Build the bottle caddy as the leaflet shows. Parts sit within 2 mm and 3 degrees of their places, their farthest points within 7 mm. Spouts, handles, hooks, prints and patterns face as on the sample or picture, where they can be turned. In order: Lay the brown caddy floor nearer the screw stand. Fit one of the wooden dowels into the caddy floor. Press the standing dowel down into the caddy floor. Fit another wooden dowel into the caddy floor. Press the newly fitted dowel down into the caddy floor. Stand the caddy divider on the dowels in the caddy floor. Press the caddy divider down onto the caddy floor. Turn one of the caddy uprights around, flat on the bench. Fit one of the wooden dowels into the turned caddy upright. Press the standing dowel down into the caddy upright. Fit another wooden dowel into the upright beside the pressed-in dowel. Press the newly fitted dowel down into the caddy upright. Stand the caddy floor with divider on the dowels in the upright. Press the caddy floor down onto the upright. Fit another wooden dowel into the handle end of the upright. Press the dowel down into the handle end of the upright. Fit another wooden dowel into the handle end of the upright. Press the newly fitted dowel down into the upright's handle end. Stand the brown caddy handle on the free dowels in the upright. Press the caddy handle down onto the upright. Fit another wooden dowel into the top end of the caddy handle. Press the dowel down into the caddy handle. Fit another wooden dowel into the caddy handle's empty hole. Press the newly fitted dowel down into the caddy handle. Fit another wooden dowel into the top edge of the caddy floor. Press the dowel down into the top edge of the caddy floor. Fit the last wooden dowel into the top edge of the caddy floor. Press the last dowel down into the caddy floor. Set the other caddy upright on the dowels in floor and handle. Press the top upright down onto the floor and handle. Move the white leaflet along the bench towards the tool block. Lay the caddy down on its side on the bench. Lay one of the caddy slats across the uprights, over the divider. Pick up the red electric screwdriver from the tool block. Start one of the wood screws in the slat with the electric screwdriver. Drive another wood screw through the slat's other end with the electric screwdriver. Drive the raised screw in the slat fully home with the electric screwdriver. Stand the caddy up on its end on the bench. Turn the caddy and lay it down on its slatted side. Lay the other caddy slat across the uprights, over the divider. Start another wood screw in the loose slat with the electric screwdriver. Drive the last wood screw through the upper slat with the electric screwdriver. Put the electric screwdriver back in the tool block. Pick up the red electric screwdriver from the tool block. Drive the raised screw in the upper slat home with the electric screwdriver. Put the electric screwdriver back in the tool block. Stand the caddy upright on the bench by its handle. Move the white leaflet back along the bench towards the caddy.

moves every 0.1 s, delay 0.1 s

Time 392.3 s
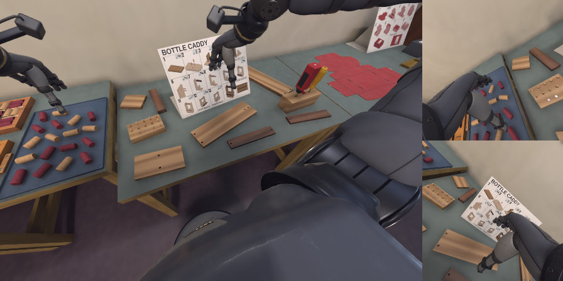C556 R511562359500600500448500585096t515488623i521606624m504606625r487607622l472604602e600502313 L396564336500600500552500415096t515512623i521394624m504394625r487393622l472396602e379554250 E469556

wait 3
Re500496501 Le500498499
R500501500e500494502 Le499497498
Re500492503 L500501500e499496497
Re500491504 Le499496497
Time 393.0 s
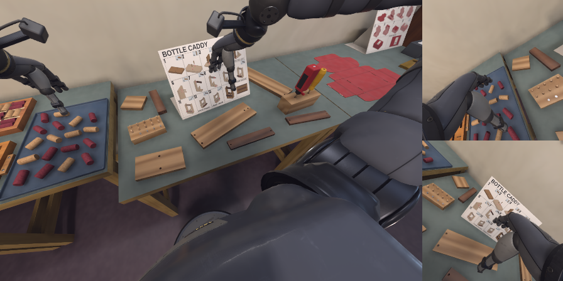C556 R511564359500600500448500585096t515488623i521606624m504606625r487607622l472604602e600503314 L396566336500600500552500415096t515512623i521394624m504394625r487393622l472396602e378556250 E469556

Re499489504 Le499494496
Re499488504 Le499493496
Re499487505 L500501499e499493496
Re498486506 Le499492495
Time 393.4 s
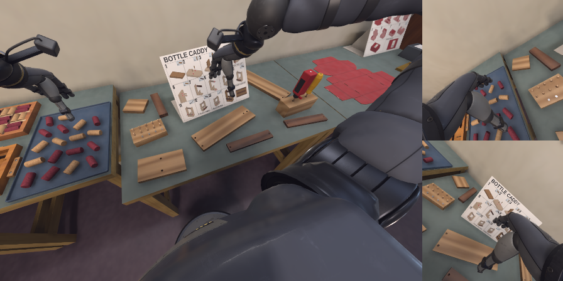C556 R511571359500600500448500585096t515488623i521606624m504606625r487607622l472604602e600504316 L396573336500600500552500415096t515512623i521394624m504394625r487393622l472396602e378559248 E469556

Re498485507 Le499491495
Re497485508 Le499490495
Re497484508 Le500490495
Re497485508 Le500489495
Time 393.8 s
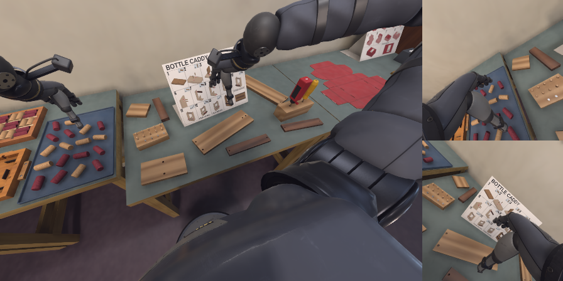C556 R511580359500600500448500585096t515488623i521606624m504606625r487607622l472604602e599506319 L396582336500600500552500415096t515512623i521394624m504394625r487393622l472396602e378564246 E469556

Re497486509 Le500489495
Re497486509 Le500489495
Re496486509 Le501489496
Re496487509 Le501489496
